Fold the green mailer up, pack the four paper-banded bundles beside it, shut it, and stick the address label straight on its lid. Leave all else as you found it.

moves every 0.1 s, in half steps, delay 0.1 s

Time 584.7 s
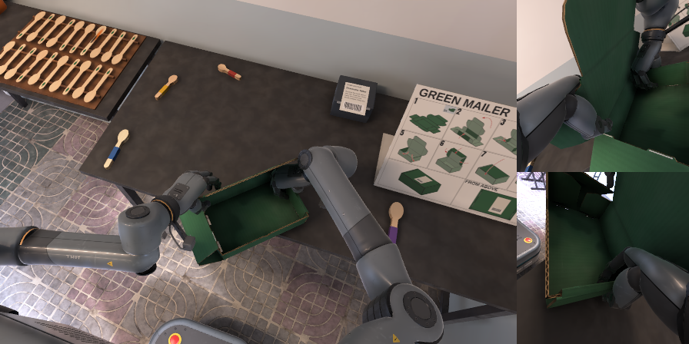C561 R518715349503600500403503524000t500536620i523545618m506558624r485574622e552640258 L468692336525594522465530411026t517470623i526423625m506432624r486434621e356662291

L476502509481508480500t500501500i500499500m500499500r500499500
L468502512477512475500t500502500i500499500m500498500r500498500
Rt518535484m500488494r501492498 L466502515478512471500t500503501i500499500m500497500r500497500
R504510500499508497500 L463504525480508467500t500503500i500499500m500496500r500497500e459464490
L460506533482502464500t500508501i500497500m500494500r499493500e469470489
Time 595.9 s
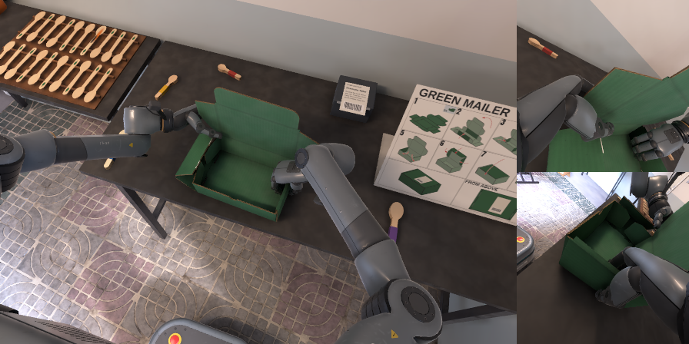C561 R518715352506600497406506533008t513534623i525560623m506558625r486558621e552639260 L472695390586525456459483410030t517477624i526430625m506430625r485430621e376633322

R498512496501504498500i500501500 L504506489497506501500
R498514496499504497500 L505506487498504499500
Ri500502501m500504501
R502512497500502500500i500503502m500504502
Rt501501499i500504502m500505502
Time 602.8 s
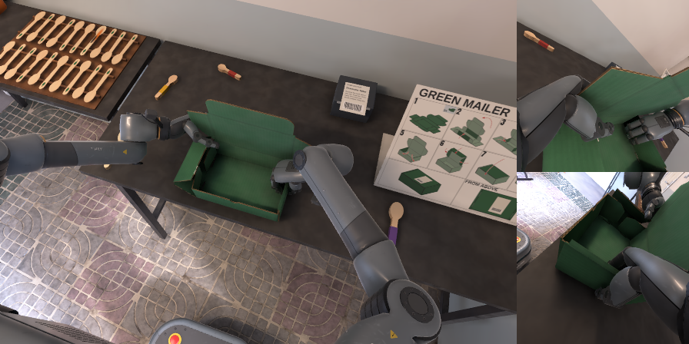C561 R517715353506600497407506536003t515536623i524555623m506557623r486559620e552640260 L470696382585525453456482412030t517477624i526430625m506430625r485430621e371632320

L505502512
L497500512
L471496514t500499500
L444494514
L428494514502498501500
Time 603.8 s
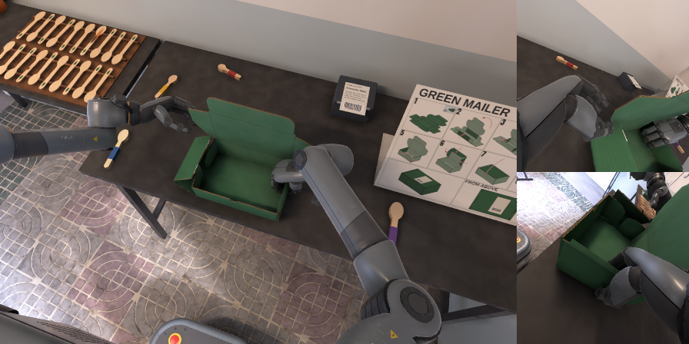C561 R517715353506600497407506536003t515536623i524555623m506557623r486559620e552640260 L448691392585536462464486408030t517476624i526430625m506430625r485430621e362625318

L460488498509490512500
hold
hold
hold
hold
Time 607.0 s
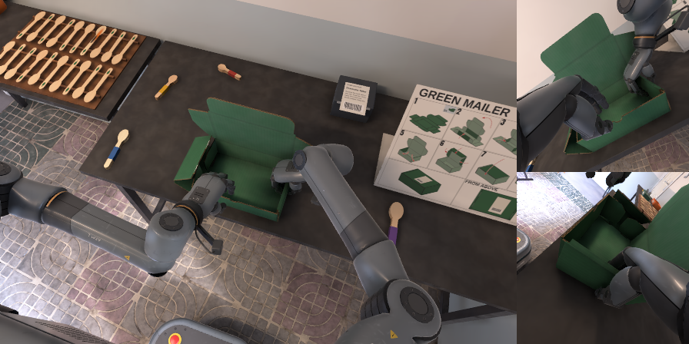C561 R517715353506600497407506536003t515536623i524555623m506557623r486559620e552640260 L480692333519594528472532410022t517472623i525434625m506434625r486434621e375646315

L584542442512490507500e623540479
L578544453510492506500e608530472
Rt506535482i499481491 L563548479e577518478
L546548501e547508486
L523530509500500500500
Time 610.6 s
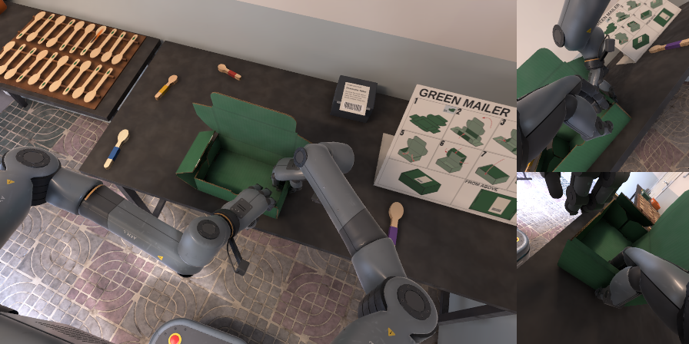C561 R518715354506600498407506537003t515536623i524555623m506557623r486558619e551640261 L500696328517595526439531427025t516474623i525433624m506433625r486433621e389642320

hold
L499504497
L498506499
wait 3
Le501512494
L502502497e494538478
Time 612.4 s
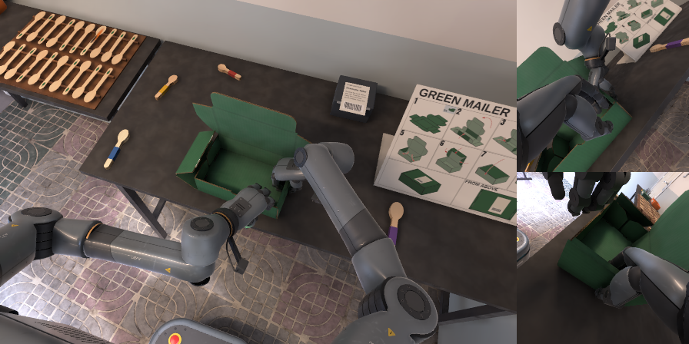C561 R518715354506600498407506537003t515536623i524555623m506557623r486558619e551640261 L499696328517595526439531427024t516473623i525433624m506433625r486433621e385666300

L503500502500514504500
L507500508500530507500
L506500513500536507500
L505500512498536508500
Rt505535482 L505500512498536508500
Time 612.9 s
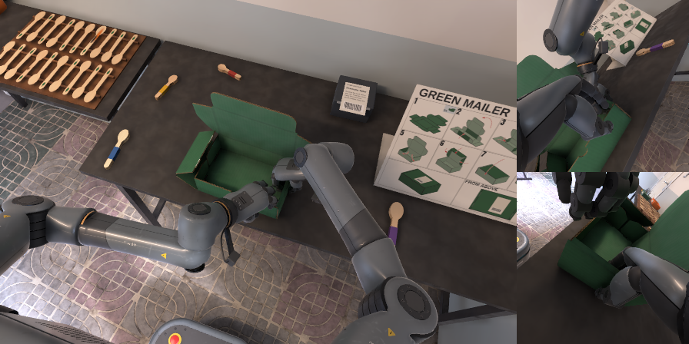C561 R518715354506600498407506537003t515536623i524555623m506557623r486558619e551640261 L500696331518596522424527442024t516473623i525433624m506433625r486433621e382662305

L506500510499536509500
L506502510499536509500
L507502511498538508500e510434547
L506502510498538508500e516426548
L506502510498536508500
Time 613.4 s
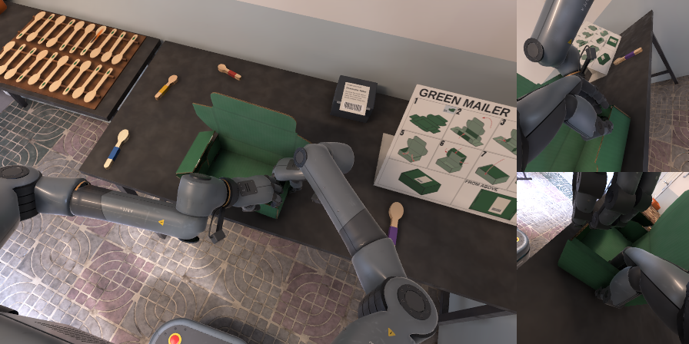C561 R518715354506600498407506537003t515536623i524555623m506557623r486558619e551640261 L502696334517598515406520471024t517473623i525433624m506433625r486433621e380649315

L504504509498536508500
L504504509499536509500
L505504507499536509500
L505504503498538508500
L504504505499538506500e556426523
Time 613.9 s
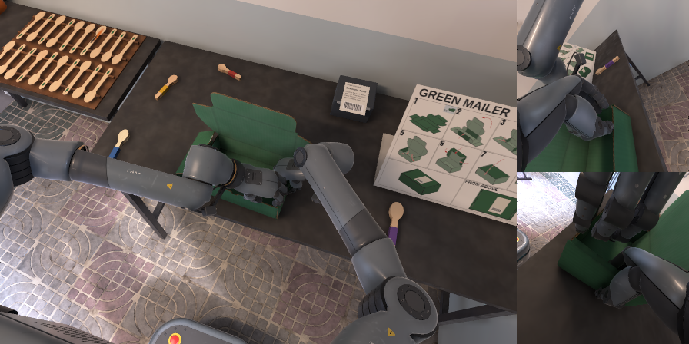C561 R518715354506600498407506537003t515536623i524555623m506557623r486558619e551640261 L504696337514599508401514504024t517473623i525433624m506433625r486433621e384630324

L505502507501536505500
L506502506501536505500
L506502506501536505500
L507502504500536504500
L505502503500534504500
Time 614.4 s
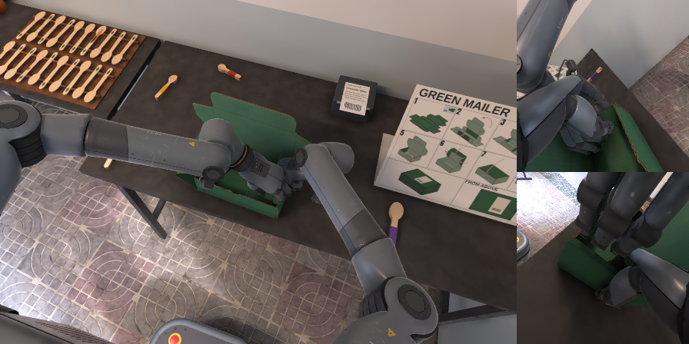C561 R518715354506600498407506537003t515536623i524555623m506557623r486558619e551640261 L506696341512599504409509541024t517473623i525433624m506433625r486433621e396620327

L503502499501522503500
hold
hold
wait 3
L500500500
hold
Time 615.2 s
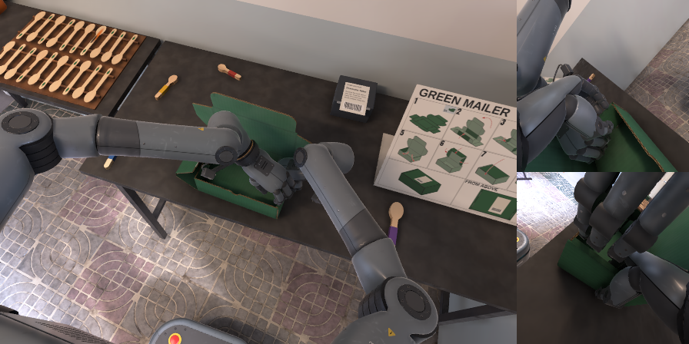C561 R518715354506600498407506537003t515536623i524555623m506557623r486558619e551640261 L506696341512599503414509549024t517473623i525433624m506433625r486433621e398622327

hold
hold
L503506495499502502500
L507514495497506501500
L506516494499504502500
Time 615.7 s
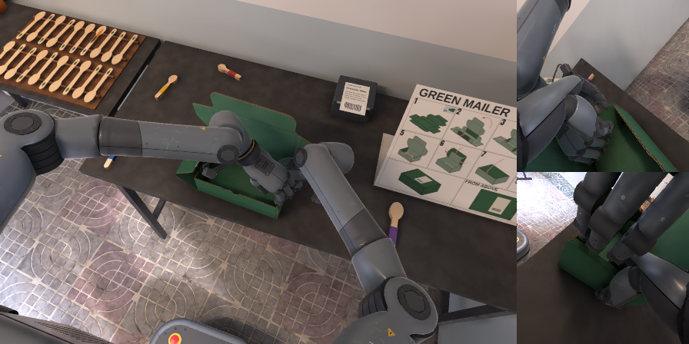C561 R518715354506600498407506537003t515536623i524555623m506557623r486558619e551640261 L507697341511599502414509550024t517473623i525433624m506433625r486433621e399623326

L500512496
L497512498i500501500
L497518498
L496520500
L494524499
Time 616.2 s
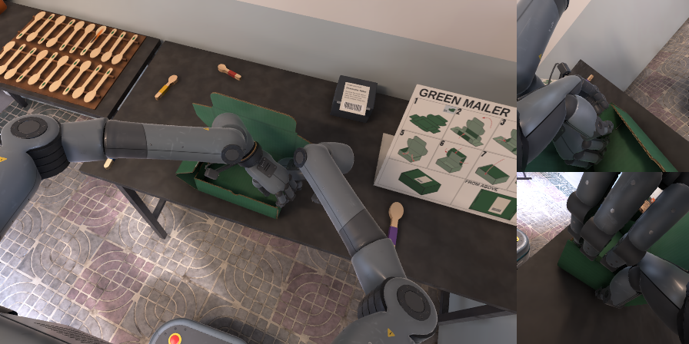C561 R518715354506600498407506537003t515536623i524555623m506557623r486558619e551640261 L508698341512599501415510551024t517473623i525433624m506433625r486433621e401625326

L493526500i500501501
L490528501i500502501
L490526501
L490530501
L490530501i500503500
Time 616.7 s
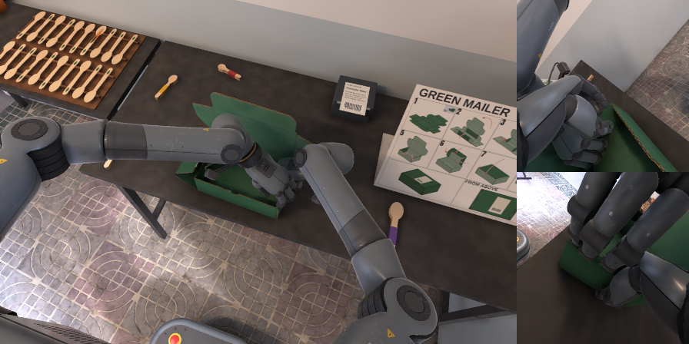C561 R518715354506600498407506537003t515536623i524555623m506557623r486558619e551640261 L508699341513599501415511551025t517473623i525431625m506433624r486433621e401626326

Li500504500
Li500504499
hold
Rt504533483i499483492m500492496r500499500 Li500504499
Rt503528487i499486494m500494497r500500501 L487530502i500505499m500500501
Rt503525489i499488495 Lm500500502
Rt502522491i499489496m500495498
Rt502521492i499490496m500496498r500499500 L486530504i499506500
Rt502519493i499491497
L485532503
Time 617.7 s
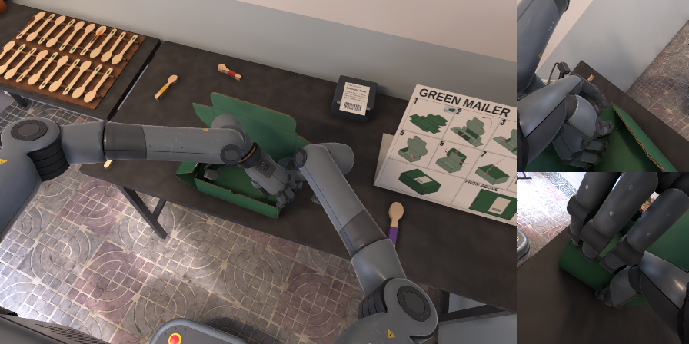C561 R518715354506600498407506537004t515536623i524556623m506557624r486558621e551640261 L508699341514599501415511551025t517473623i525431625m506432624r486433621e400626326

Rt502518493i499492497 Li499507499
Rm500497498r500499500
Rt501517494m500497499 Li499508498m500502501
hold
Rt501516495i499493498r500498499
Rt501514495i500494498m500497499 Li499509497
R501508494t501513495i500495498r500499500
Rt501512496m500498499
R501506494i500495499 Li499509498m500501502
Rt501511496
R502504497t501511497i500495499 Li499509498
hold
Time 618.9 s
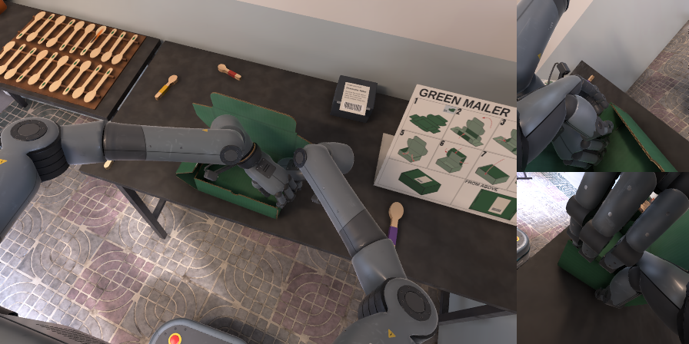C561 R518715354506600498407506536005t515536623i524556624m506558624r486558621e551640261 L508699341514599501415512551025t517473623i525432625m506433624r486433621e400627326

R502502497 Li499510498
hold
Rt500510496i500495498r500498499
Li499510498
Lm500500503
Rt501512496i500494498 L484530504500500507500
Rt501513496i499493498m500497499 L486520504500500504500i499511497e529512494
L489508503497500501500
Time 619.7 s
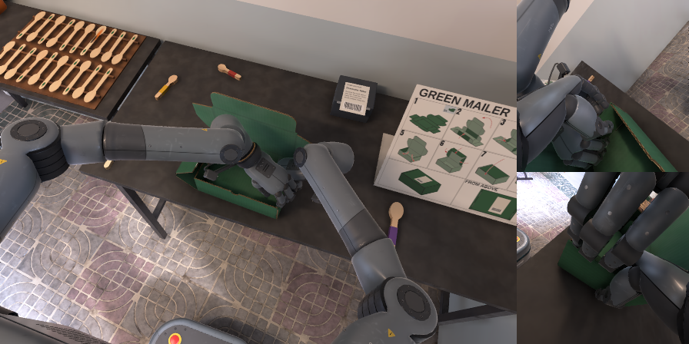C561 R518715354506600498407506536005t515536623i524557624m506558624r486558621e551640261 L508699341515599500415512551024t517473623i525432625m506433625r486433621e400627325

L490502501494500494500m500499502
L492498502491500488500m500499500
L493500500489500480500m500500498
L492508498487500474500i500503499
L492510498486500476500i501493502
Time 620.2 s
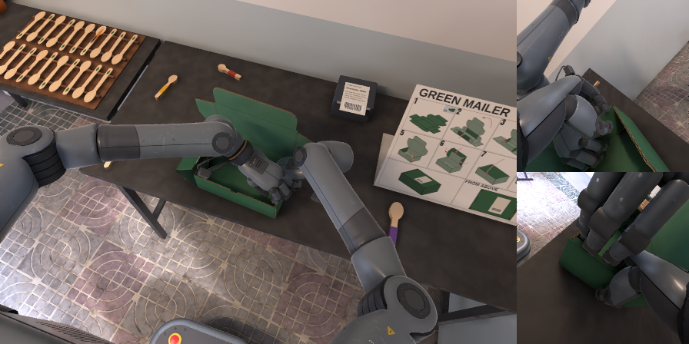C561 R517715354506600497407506536005t515536623i524557624m506558624r487557621e551639261 L506699341527596492418528550019t517473623i524443622m506433625r486433621e396631324

R503504495 L493508496489500480500i501491502
L496506491
L497504489499500497500i500495501
L499504490500500500500i500495501
L499504490
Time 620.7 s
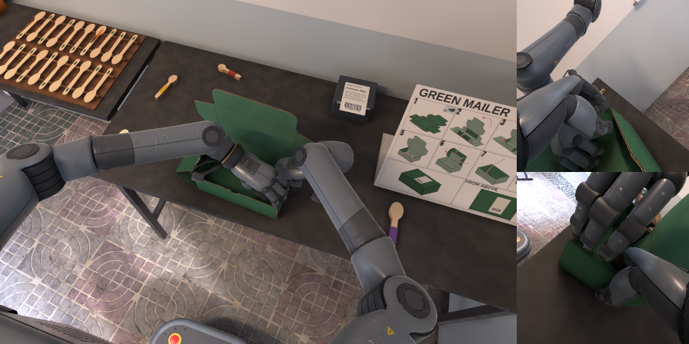C561 R517715354506600497407507536005t515536623i524556624m506558624r487557621e551639261 L505700340539591485422541547022t517473623i525436624m506433625r486433621e392640321

L498504487i500495502
L497502489i500498501
L496500495i500501500
hold
hold
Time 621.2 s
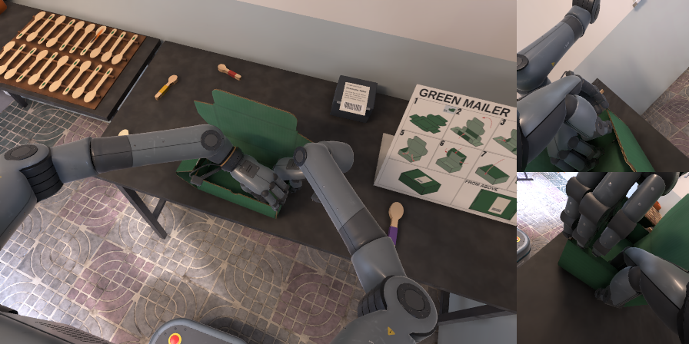C561 R517715354506600497407506536005t515536623i524556624m506558624r487557621e551639261 L505701338539591485422541547025t517473623i525432625m506433625r486433621e391640321

hold
L498500496m500500499
L499502495
L499502495
L498500492
hold
L499500497
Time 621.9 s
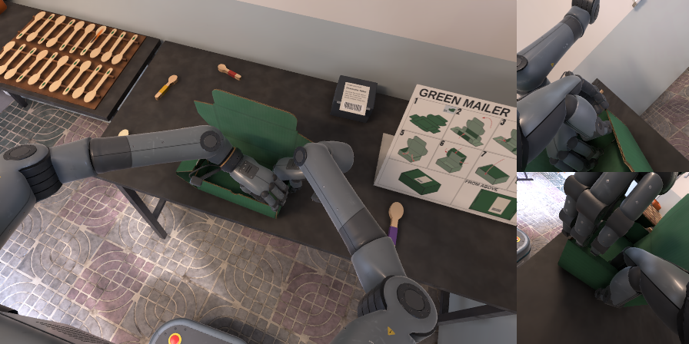C561 R517715354506600497407506536005t515536623i524556624m506558624r487557621e551639261 L505701337538591485422541547025t516474623i525432625m506433624r486433621e390640321

hold
Lt501500501
L500500500
L503496506e538502501
L505492515501498503500e544494504
L508492514508500514500e550478510
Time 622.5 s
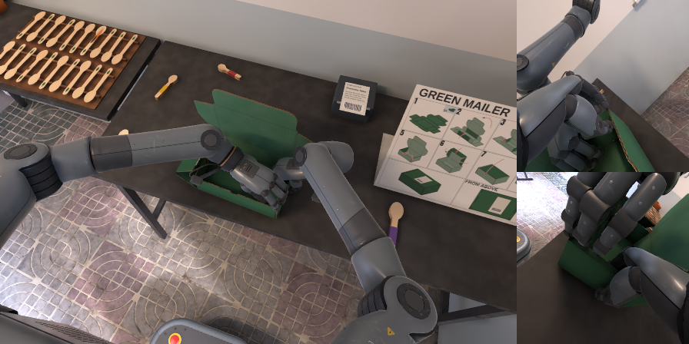C561 R517715354506600497407506536005t515536623i524556624m506558624r487557621e551640261 L505700338538591485422541547025t517474624i525432625m506433624r486433621e391640321

L509492508516500525500e554462515
L510490503518500529500e558454515
L508490502520498530500
L504496500517500523500
L503502499510500515500
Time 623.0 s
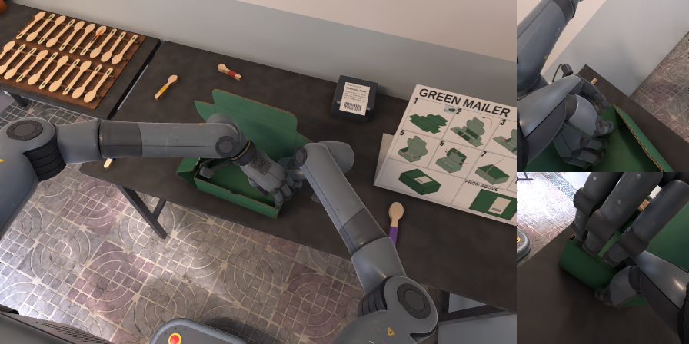C561 R518715354506600497407506536005t515536623i524556624m506558624r487557621e551640261 L507698341517599498415516551025t517474624i525432625m506433624r486433621e398627325

L501510498506500510500
L498514499i500501500
L496518500
L494522499
R500504496 L491524499t500500499
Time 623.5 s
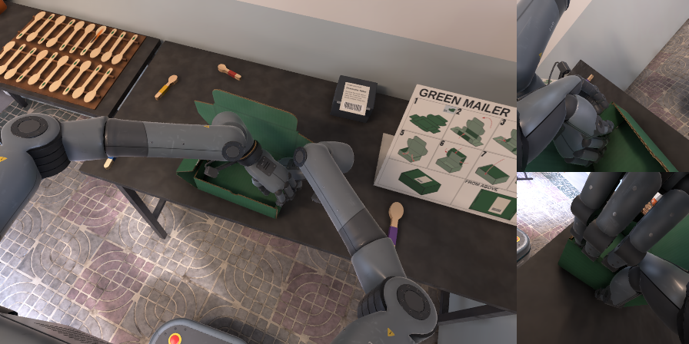C561 R518715354506600497407506536005t515536623i524556624m506558624r486557621e551640261 L507699342512599500415510552026t517474624i526430625m506433624r486433621e401625326

L491526499i500504499
L488526500502500504500i500504499m500500501
L488530500m500500502
Li500505499
Li499506499
hold
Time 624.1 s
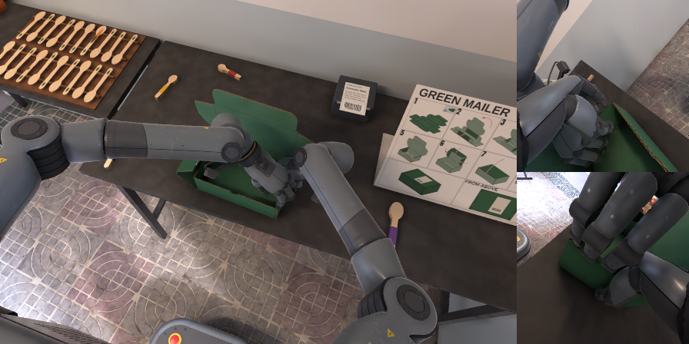C561 R518715354506600498407506536005t515536623i524556624m506558624r486557621e551640261 L507699342514599501415511552025t517474623i526431625m506433623r486433621e401625326

Lm500500503
Li499506499
L485530503i499507499
L482530503m500499503
L481530505m500499503
L479530504i499508498m500500503
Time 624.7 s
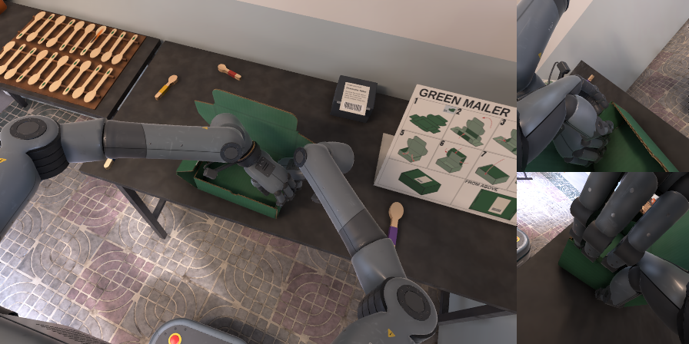C561 R518715354506600498407506536005t515536623i524557624m506558624r486557621e551640261 L507699342514599501415511552026t517474623i526430625m506433624r486433621e400626326

L478530506i499509498m500500503
L478530506i499510498
Li499511498m500501503
Rt500512496i499492497r500498499 L481530505
Li499513497m500502503
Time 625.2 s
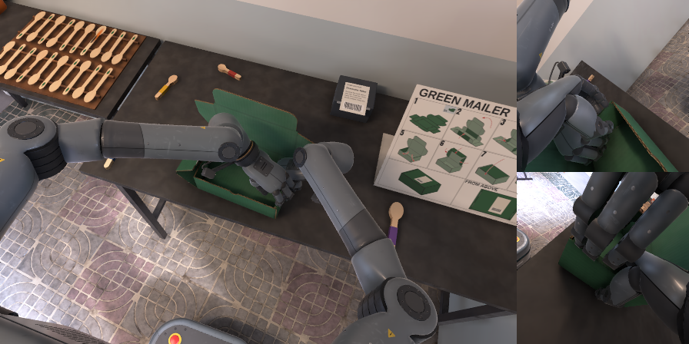C561 R517715354506600498407506536005t515536623i524557624m506558624r486557621e551640261 L506699342514599501415512552027t517474623i526429626m506431625r486433621e399626326

hold
R503504495500500500500 Li499514496m500503503
R505502496505500507500 Li499515495
R507500495507500516500 Lm500503502
R507500495509500521500 Li499515495
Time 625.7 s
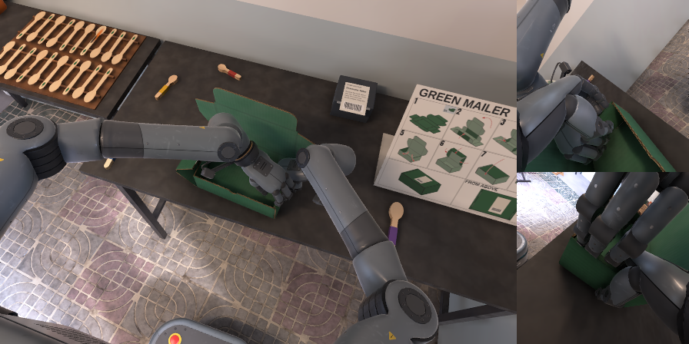C561 R517715354501600500407501536005t515537623i524558624m506558624r486557620e551640260 L506699342515599501415512552025t517473623i525431625m506433625r486433621e399626326

R506498497509500524500t500510497i499489496m500496498
R506498497509500524500 Li499511497
R506496497509500524500 Lm500500501
R506496497509500524500 Li499510498m500499501
R506494497510500522500 Li499509498
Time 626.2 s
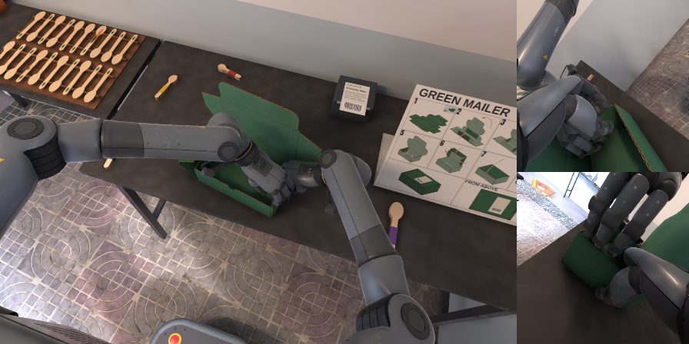C561 R518715354480598508409478536005t515537623i525559625m506558624r487557620e551645256 L506699342514599501415511552022t517474623i525435624m506434626r486433621e399626326

R505494496508500514500i499489495r500499500 Lm500499500
Li499509498
Rm500499499
Li499509498m500500499
R503494499502498504500t500516494i499487495m500498499r500499500
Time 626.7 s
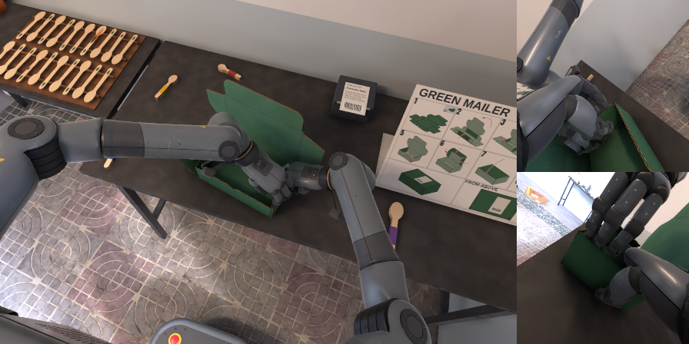C561 R518715354473596511411471535006t515535623i525558624m506557624r487556620e550648254 L506699342513599500415511552024t517474623i525434624m506432626r486433621e399626326

Rt502528488i498481492m500494498r500497499 Li499508498m500501499
Rt504534483i498477489m500492496r500496499
Rm500492496
R500494500503498502500i498476488 Lm500503499
R497494501500498496500r500496499 Li499509499
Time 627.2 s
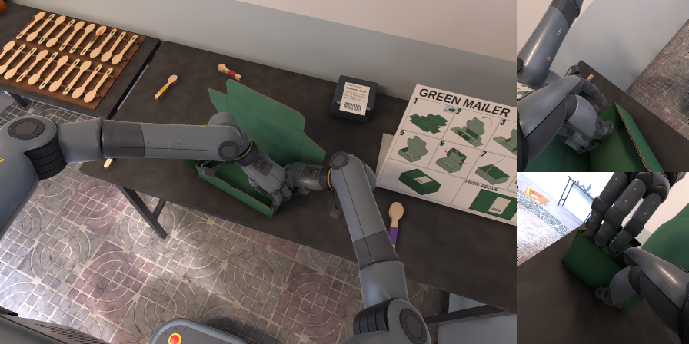C561 R518715353473596511411471536004t515537623i525558624m506557623r487555620e550648255 L506699342513599500415511552025t517474623i525433624m506431625r486433621e399626326

R496496502495498488500
R496498502492496486500e472480553 Lm500503499
R496498502492498486500 Lm500503499
R496500502493500484500 Li499506499
R496502502495500485500 Li500505499m500502499
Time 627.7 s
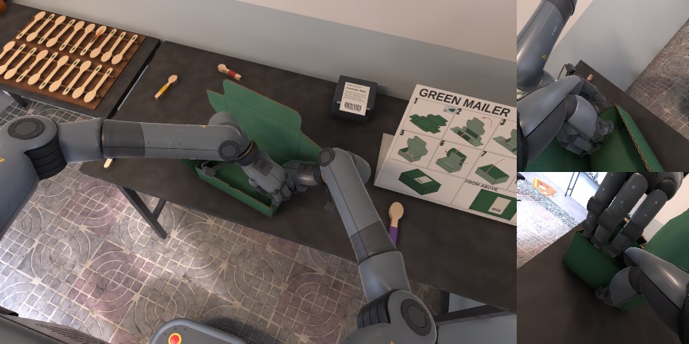C561 R518715354487599503408486537003t515537623i524558624m506556623r487554620e551643258 L506699342513599500415511552023t517474623i525436624m506433625r486433621e399626326

R497502501492500486500
R499504502492500486500 Li500504499
hold
R500504500 Li500503500
hold
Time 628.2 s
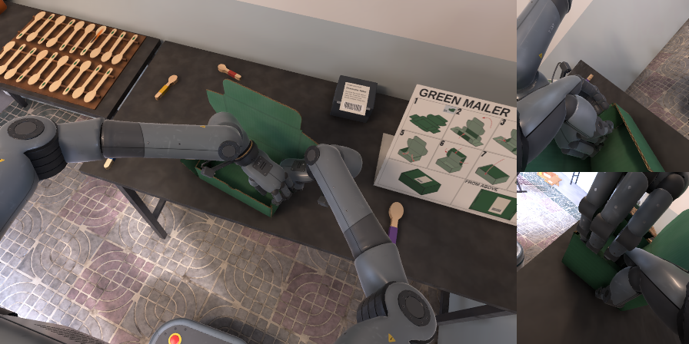C561 R517715354495600499407496538003t515537623i524557624m506556623r487554620e551641260 L506699342513599500415511552023t517474623i525435624m506433624r486433621e399626326

R500504500498498499500 Li500503500
Li500502500
hold
Rt503530485i498480490m500495498 Li500502501
Rt502524490i499483493m500497499r500499500 Li500501501
Rt501516494i499487495m500499500
R500502500t500510497i499491497m500501501r500501500
Rt500508498i499493498m500502501 Li500500501
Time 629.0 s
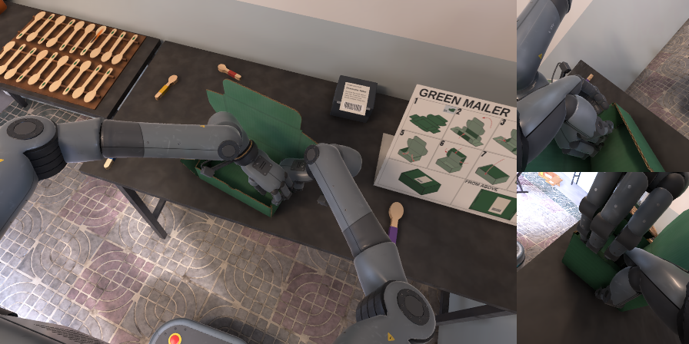C561 R517715354495600498407496537005t515535623i524557624m506556623r487554620e550641260 L505699342513599500415511552024t517474623i525435625m506432624r486433621e399626326

Rt501506498i500495498m500502501r500501500
R503502499t501505499i500496499m500501500
R503500499t501504499i500497499
Ri500498499 Li500499500
Rt501503499i500498499
R500500500r500501500 Lm500504499
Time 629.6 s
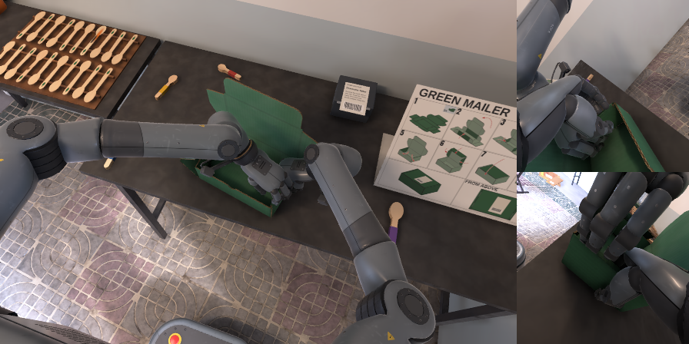C561 R517715354495600498407496537007t515534624i525558624m506558624r487554620e550641260 L505699342513599500415511552024t517474623i525434625m506432625r486433621e399626326

Rt501502499 L490528501
Ri500498500m500501501
Rr500501501 Lm500505500
R501500498 Li500499501
Rt500502500i500499500
Rt500501500r500499499 Li500498501
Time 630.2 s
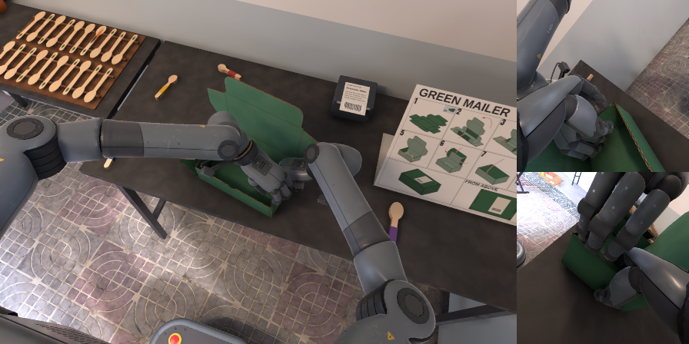C561 R517714354495600498407496536008t516534623i525559625m506559625r487556621e550641260 L505699342513599500415511552024t517474623i525434624m506432625r486433621e399626326

Rt500499500i500500499r500500499
Rt500498500i500501500m500501500r500501499
Rt500498500i500502500m500502500r500503500 Li500497500
Rr500502500 Lm500505499
hold
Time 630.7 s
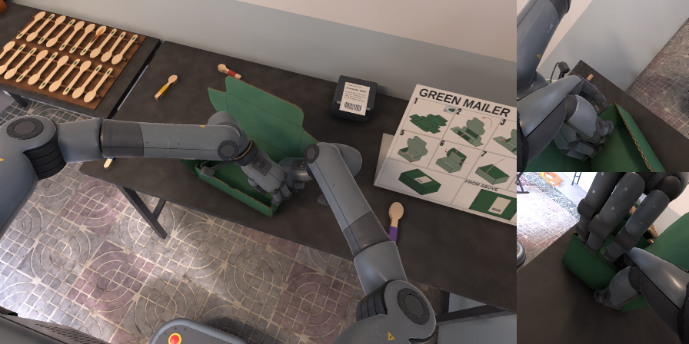C561 R517714354495600498407496537012t516532624i525561625m506560625r486557620e550641260 L505699342513599501415511552024t517474623i525434624m506432625r486433621e399626326

Li500497501
Li500497502m500506499
Lm500506498
R500502500i500499499
Lm500507498
R500500500 Lm500507497
hold
Li500496502
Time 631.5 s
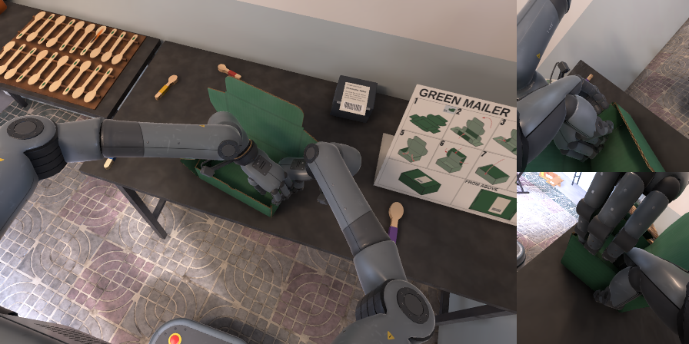C561 R517714354495600498407496536013t516531624i525562624m506561625r486558620e550641260 L505699342513599500415511552024t517474623i525434624m506432626r486433621e399626326

hold
R501502498
Lm500508496
hold
R503504499i500498500
R502504501
R502504501 Li500495501m500508496
Li501494501
Lm500508497
